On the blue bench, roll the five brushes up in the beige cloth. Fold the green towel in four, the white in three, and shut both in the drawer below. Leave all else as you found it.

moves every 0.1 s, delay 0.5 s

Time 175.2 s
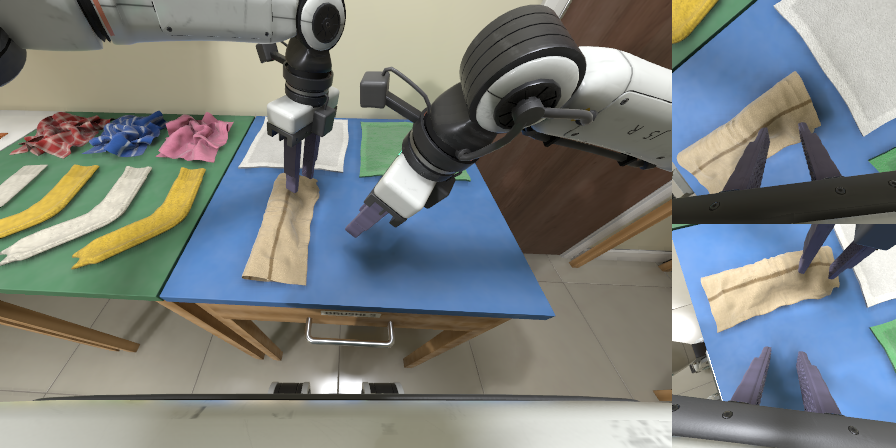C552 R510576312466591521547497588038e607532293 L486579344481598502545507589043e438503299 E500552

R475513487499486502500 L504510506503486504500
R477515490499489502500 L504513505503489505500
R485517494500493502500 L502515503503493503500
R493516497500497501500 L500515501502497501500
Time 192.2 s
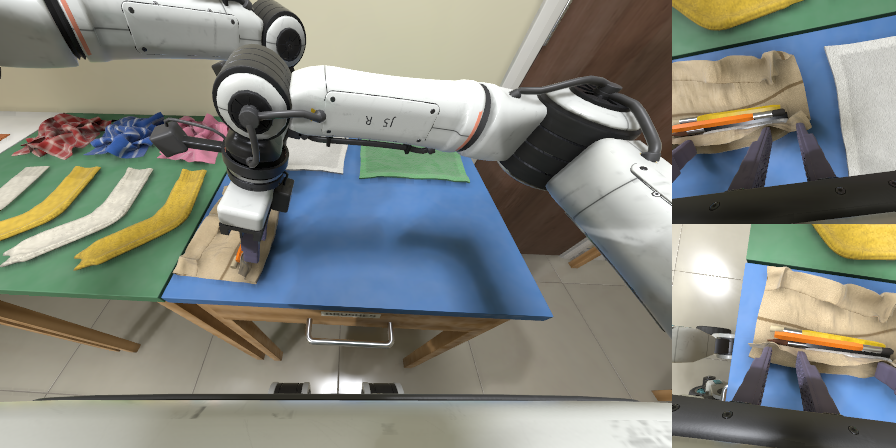C552 R468585307472596501506500600036e561531305 L471585348479598500508501600036e429506299 E500552

R490500501 L489500501500500498500
R489500501 L490500501500500498500
R489500500 L490500501500500497500
R489501500 L490501500500500496500
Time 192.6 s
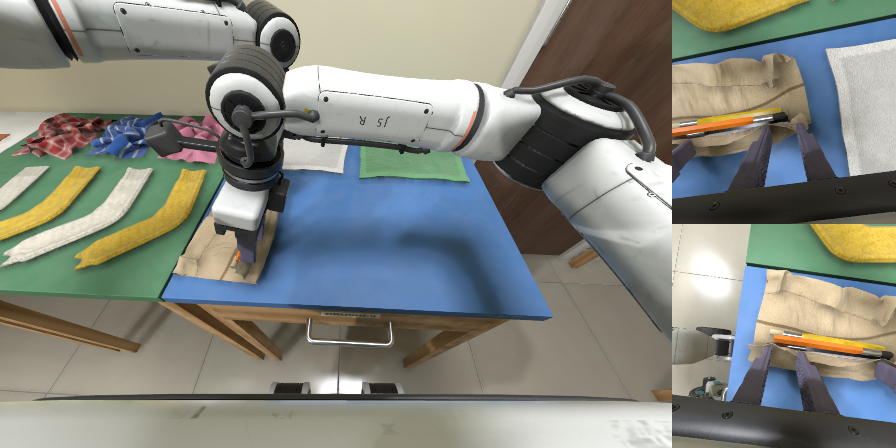C552 R466585307473596501506501600036e558531305 L468585348481598500508501600036e426505298 E500552

R490501501500500500500 L490501500500500496500
R490501501 L490501501500500497500
R490501501 L490502501500500497500
R490503500500500501500 L490504500500500497500
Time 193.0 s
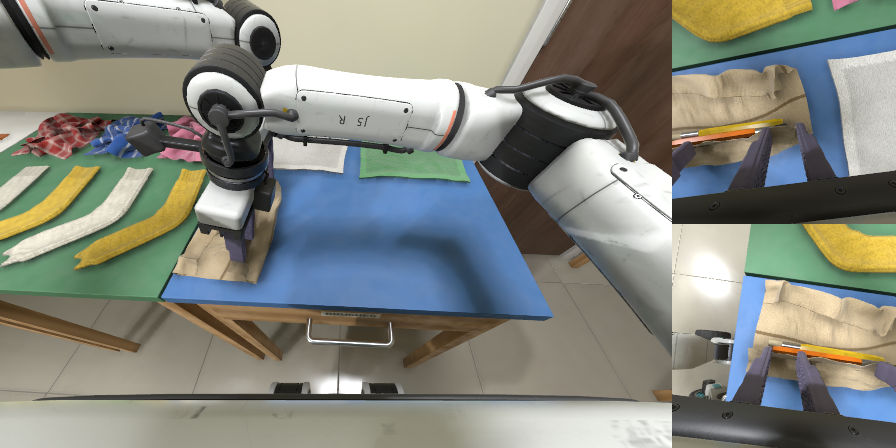C552 R461585307473596501506501600036e554530304 L464585348484599501508501600036e420506296 E500552

R491504500500500502500 L491505500500500497500
R493506500 L493506500
R494506501500500502500 L494506500
R496505500 L496506500499500500500
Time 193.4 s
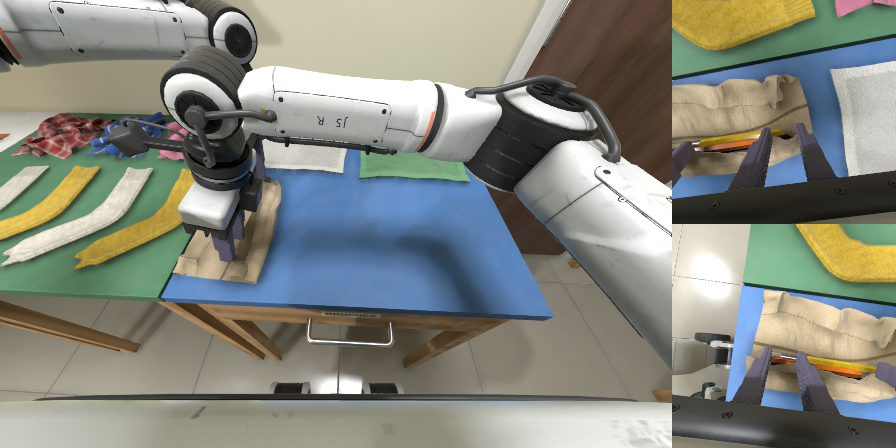C552 R457585307473596501506501600036e549530304 L459586349489599501508500600036e414507294 E500552

R498504500 L498505500
R499503500
hold
hold
